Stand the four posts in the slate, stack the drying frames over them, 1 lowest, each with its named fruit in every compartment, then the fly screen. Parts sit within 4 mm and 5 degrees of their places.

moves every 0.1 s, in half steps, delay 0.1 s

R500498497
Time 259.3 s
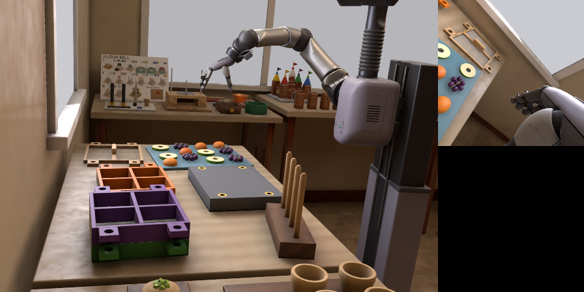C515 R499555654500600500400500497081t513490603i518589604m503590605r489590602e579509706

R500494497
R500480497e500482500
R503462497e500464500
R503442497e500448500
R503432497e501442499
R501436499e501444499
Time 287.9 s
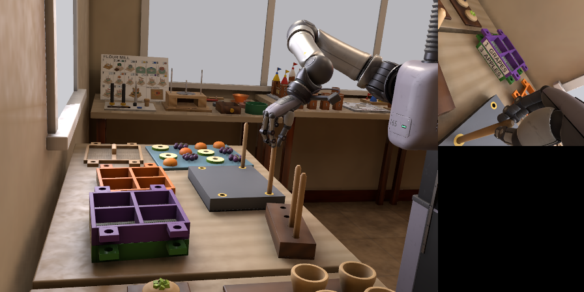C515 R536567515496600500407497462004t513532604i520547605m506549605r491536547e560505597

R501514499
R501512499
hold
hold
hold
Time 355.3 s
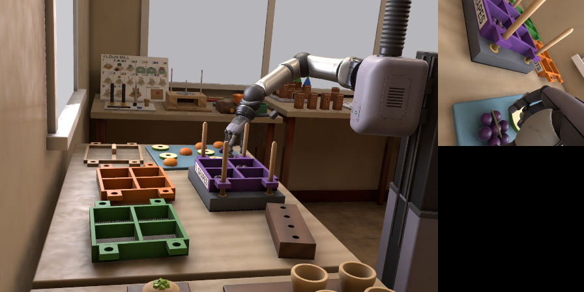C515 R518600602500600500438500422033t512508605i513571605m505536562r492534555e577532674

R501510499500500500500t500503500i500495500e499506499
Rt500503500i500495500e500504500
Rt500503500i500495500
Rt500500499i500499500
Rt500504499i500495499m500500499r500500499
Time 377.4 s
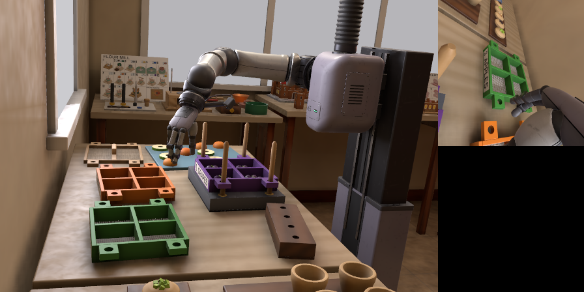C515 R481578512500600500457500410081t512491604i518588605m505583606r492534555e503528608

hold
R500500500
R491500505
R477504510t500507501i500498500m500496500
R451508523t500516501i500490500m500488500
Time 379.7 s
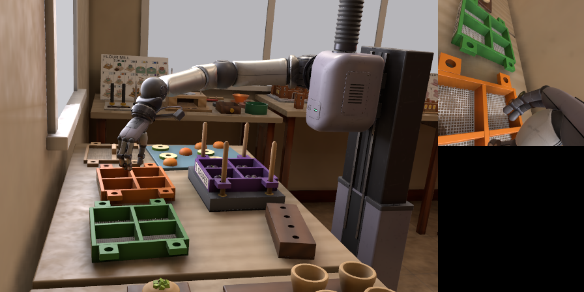C515 R450590527500600499455499411038t512514604i520564606m505565606r492534555e503538608

R503498500
hold
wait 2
R501506499
R501516499
R501532499
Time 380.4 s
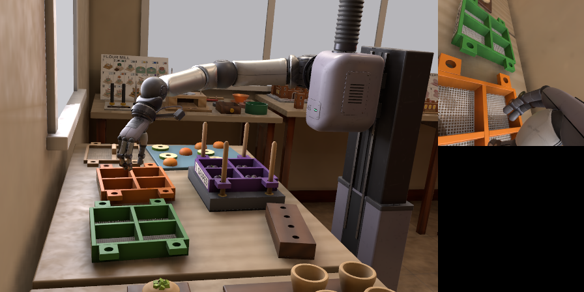C515 R450590527500600499455499411038t512514604i520564606m505565606r492534555e503538607

R503544500503500500500
R503548500e505528493
R501548499t500504500i500494499m500495499
R503538497500500500500t500505500m500494499
R501524499i500494500m500494500
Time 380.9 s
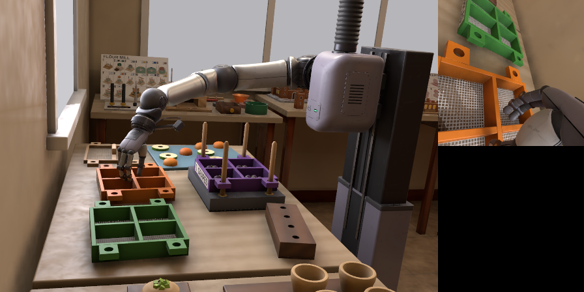C515 R450600527500600500455500411031t512517604i520560605m505561605r492534555e504543606

R503512500t500504500i500496500m500495500
Rt500503500i500496500m500495500
Rt500503500i500495500m500495500
Rt500504500i500495500m500495500
Rt500499500i500499500m500499500
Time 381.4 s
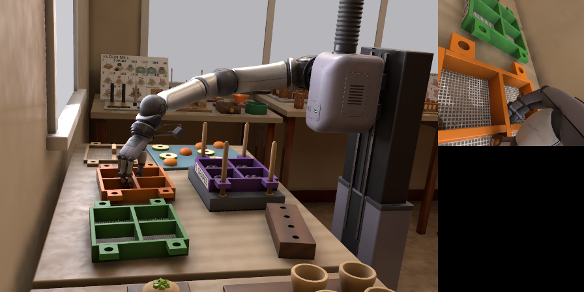C515 R450602527500600500455500411022t513521604i520555605m505555605r492534555e504544605

Rt500504499i500499499m500499499
Rt501509498i500498499m500497498r500500498
Rt501512497i500496499m500496498
Rr500500497
Ri499494499m499495499
R501494499t501510498r500500498
R501488499m499494498r500500498
R504470499r500500498
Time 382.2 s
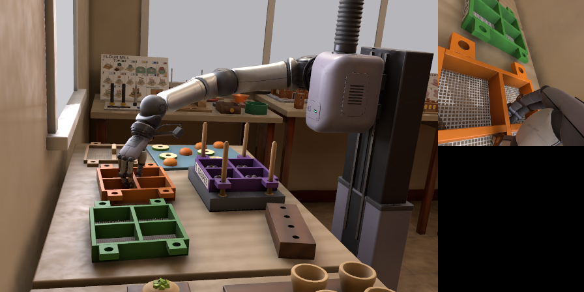C515 R450601527500600500455500411018t513523604i519553605m505553605r492534551e504544606

R508448500
R518422502r500500498
R534400504e493448537
R552386506500502500500e495440551
R568378508m500495498r500501499e499436555
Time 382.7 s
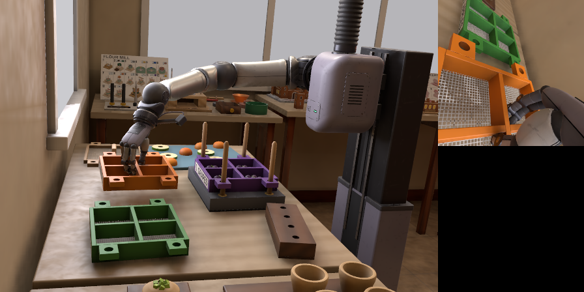C515 R453589527500600500455500411018t513522604i519553605m505553605r492534549e502536611

R579376512e502430552
R583374510e507434548
R587378509500502500500t500511497r499501499
R592386511
R601404513
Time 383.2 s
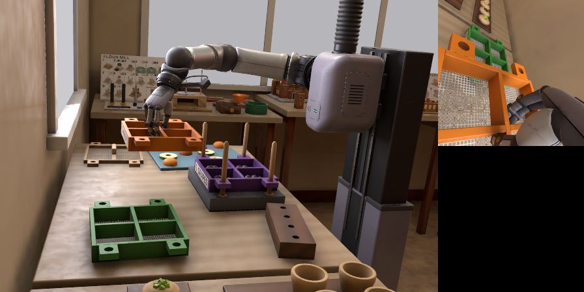C515 R468564529500600500454500411018t513523604i519553605m506553605r491535548e504522621

R617432515501502499500e515454537
R630462517501502499500e514468536
R641486517501504499500e513478534
R642504519e512480527
R639516518e509484519
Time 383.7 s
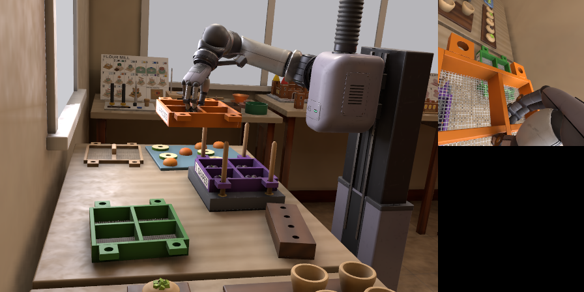C515 R493554533500600500452500412018t512523604i519553605m506553605r491536547e507515629

R620522515500502500500
R592522511
R558518507
R531510501
hold
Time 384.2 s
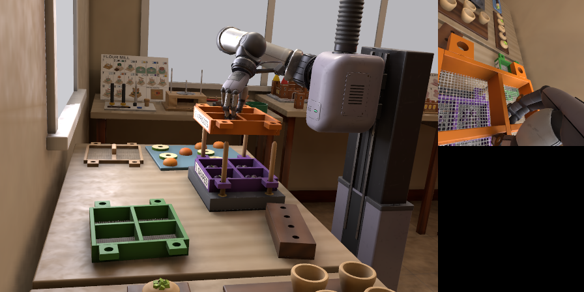C515 R513558535499600500451500413018t512523604i519553605m506553605r491536547e508513630

R504500499501500499500
hold
hold
R501502499
R503508497
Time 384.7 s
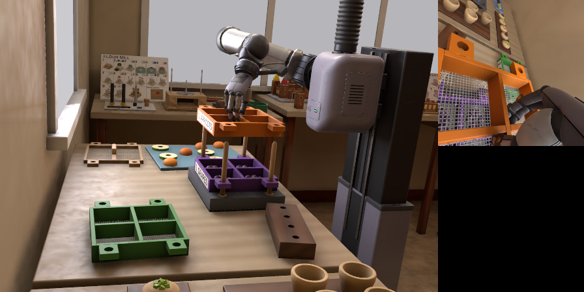C515 R513558536500600501451501413018t512523604i519553605m506553605r491536547e507512629

R503516497
R503526497497502500500
R503532497
R503534497
R503530497e493524498
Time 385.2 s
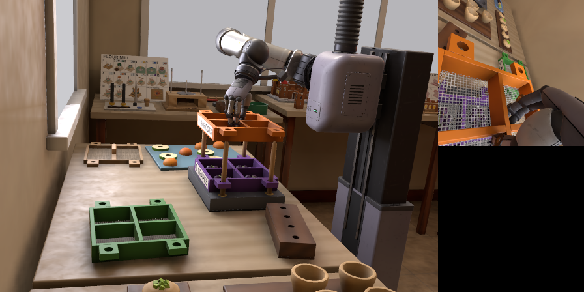C515 R514563535500600499450500413018t512523604i519553605m506553605r491536547e507515629

R503526497e494520497
R501518499
R501512499
hold
hold
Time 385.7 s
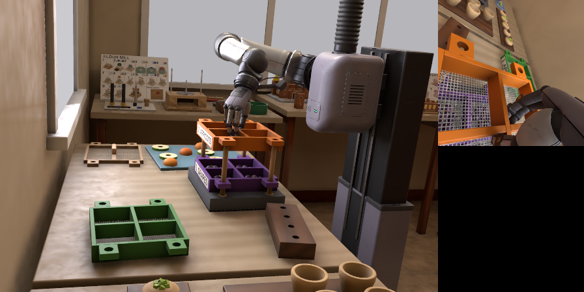C515 R514568535500600499450499413018t512523604i519553605m506553605r491536547e506518629

hold
hold
R501506499
R501514499
R501532499
R500548500
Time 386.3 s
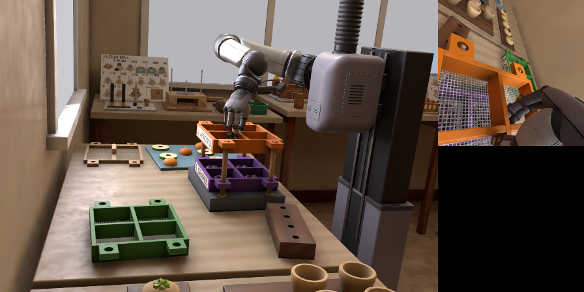C515 R514570535500600499450499413018t512523604i519553605m506553605r491536547e506519629

R500560500
R500566500
R501558499e493538498
R501548499
R501532499
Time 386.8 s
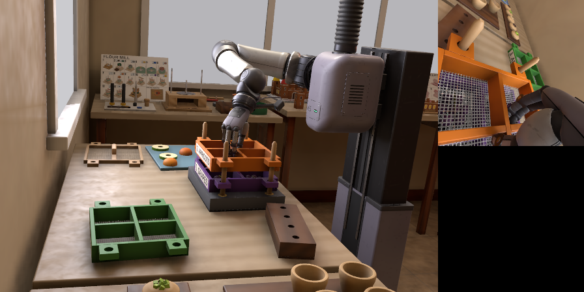C515 R513582535500600499450500413018t512523604i519553605m506553605r491536547e504525628

R501520499
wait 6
R501500499t502510497r500501499
hold
hold
Rt501505499i500498499m500498499
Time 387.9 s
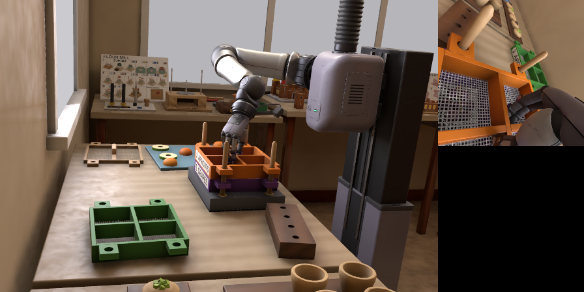C515 R513585535500600499450499413020t512522604i519554605m506554605r491536547e504527627

Rt499500500i500501500m500499500r500499501
Rt500499500i500502500m500502500
R501498499t500497500i500503500m500503500
R501492499t500496500i500504500m500504500
R501486499t500492500i500509500m500509500r500500502
R501474499t500494500r500499504
R500466500t500497500r500499504
R500464500i501502500r500499505
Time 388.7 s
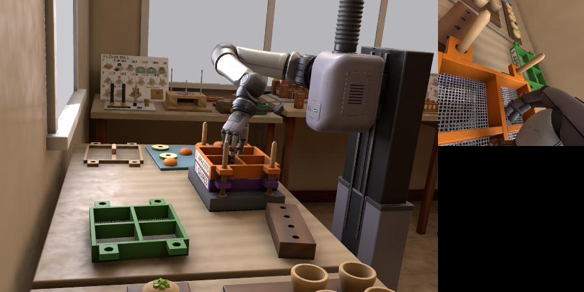C515 R513582535500600499450499413037t512514604i519564605m506563605r491535551e505525628

R501468499r501499504
R501480499
Rm499500500r500500502
Rr500500501
hold
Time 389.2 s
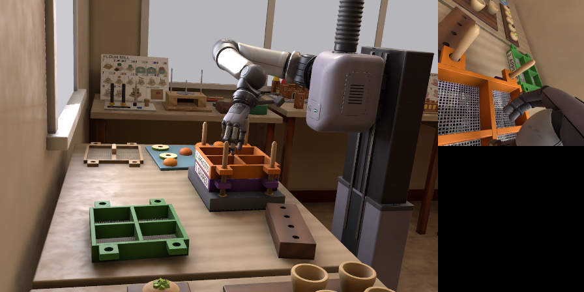C515 R513578535500600499450499413037t512515604i520564605m505564605r492534555e505522628

hold
Rt501499500i500501500
Rt500494501i498507501m500493497
Rt500485501i496516501m499479483
Rt500479500i494519500m500474466
Rt501481498i495517497m501482466
Ri496510497m501493476
Rm500499490
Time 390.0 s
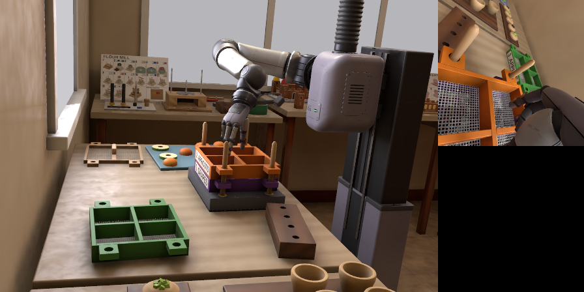C515 R513578535500600499450499413056t513493604i514586605m505537570r492534555e505522628

Rm500499495
Rm500500497
hold
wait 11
R500492500
R496484504t499509502i500492502
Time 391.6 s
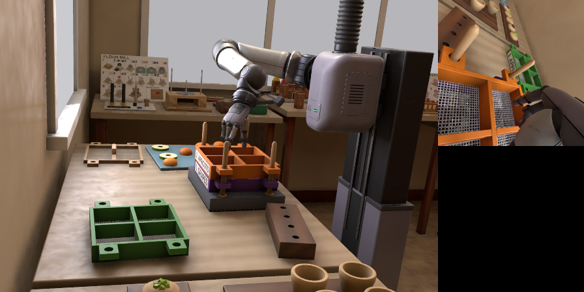C515 R513578535500600499450499413060t513490603i513589604m505537562r492534555e505522628

R482472519t499514502i500486502
R466462534500498500500t500509502i500491502m500500499
R445456556t500502500i500497500m500499500e528488575
R429456571t500501499i500497499e535498585
R417464582500498500500i500497499m500500501
